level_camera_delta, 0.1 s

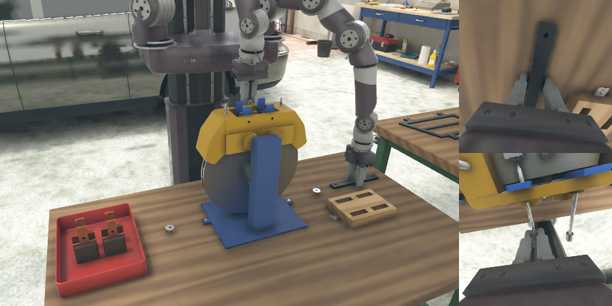R 59 352 1031, -4 99 11, -92 1 -39, 12. L 455 663 1095, 0 100 0, 37 -1 -93, 36. Base. Camera 1377, 1 46 89, 100 -1 0

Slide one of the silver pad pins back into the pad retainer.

R503500493500500500488 L500500500 B500500500
